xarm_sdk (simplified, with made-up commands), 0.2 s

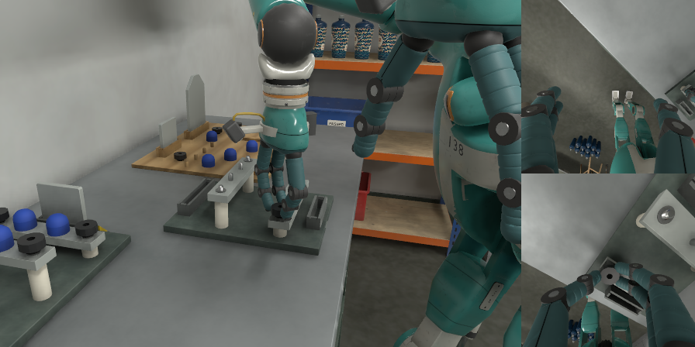R 469 -59 913, 0 -1 -100, -4 -100 1, 18, tips 0 -17 145, 12 17 146, -12 17 146. L 508 232 1076, 0 0 -100, 0 -100 0, 126, tips 0 75 145, 12 -74 147, -12 -74 147. Base. Camera 736 435 1180, -40 -84 -36, -91 42 2
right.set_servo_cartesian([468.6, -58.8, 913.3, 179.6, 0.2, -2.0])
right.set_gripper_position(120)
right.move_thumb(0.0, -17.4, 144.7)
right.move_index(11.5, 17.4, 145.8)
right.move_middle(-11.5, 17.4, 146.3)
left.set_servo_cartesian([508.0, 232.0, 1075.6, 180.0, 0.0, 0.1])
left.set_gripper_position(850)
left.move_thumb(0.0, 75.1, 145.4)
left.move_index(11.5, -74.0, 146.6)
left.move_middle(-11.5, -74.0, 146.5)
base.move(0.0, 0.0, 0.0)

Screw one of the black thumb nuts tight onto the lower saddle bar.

right.set_servo_cartesian([467.7, -59.3, 914.3, 179.6, 0.2, 0.5])
right.set_gripper_position(18)
right.move_thumb(0.0, -7.4, 140.7)
right.move_index(11.5, 9.9, 143.3)
right.move_middle(-11.5, 9.4, 143.8)
left.set_servo_cartesian([507.6, 231.8, 1075.9, 179.9, 0.0, 0.1])
base.move(0.1, -0.1, 0.0)
